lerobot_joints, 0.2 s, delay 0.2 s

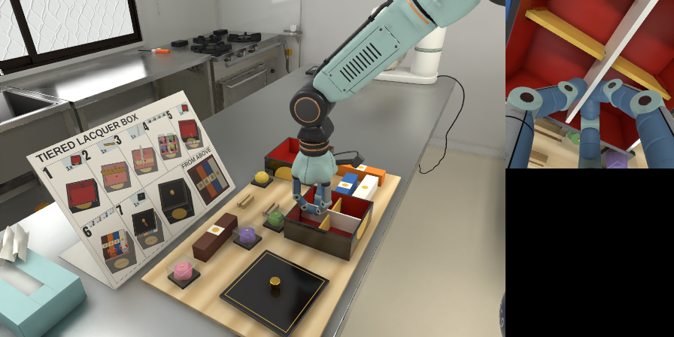R joints 8 20 106 -2 46 -85, 432 -79 68, -4 -5 -100, 19 98 -6, 1, tips 0 -11 146, 5 4 145, -6 4 146. Torso joints 193. Base. Camera 317 577 553, 32 -80 -50, -94 -35 -4
{"j1.pos": 8.3, "j2.pos": 19.6, "j3.pos": 106.4, "j4.pos": -2.2, "j5.pos": 45.7, "j6.pos": -85.4, "grip.pos": 0, "thumb_x.pos": 0.0, "thumb_y.pos": -11.2, "thumb_z.pos": 146.5, "index_x.pos": 5.4, "index_y.pos": 4.0, "index_z.pos": 145.5, "middle_x.pos": -6.0, "middle_y.pos": 3.9, "middle_z.pos": 146.0, "t1.pos": 193.2, "forward.pos": 0.0, "left.pos": 0.0, "turn_left.pos": 0.0}

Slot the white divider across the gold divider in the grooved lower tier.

{"j1.pos": 8.3, "j2.pos": 20.5, "j3.pos": 106.8, "j4.pos": -2.2, "j5.pos": 44.4, "j6.pos": -85.4, "grip.pos": 0, "thumb_x.pos": 0.0, "thumb_y.pos": -0.1, "thumb_z.pos": 141.0, "index_x.pos": -6.2, "index_y.pos": -3.8, "index_z.pos": 138.0, "middle_x.pos": 5.9, "middle_y.pos": -3.7, "middle_z.pos": 137.7, "t1.pos": 193.2, "forward.pos": -0.1, "left.pos": 0.0, "turn_left.pos": 0.0}
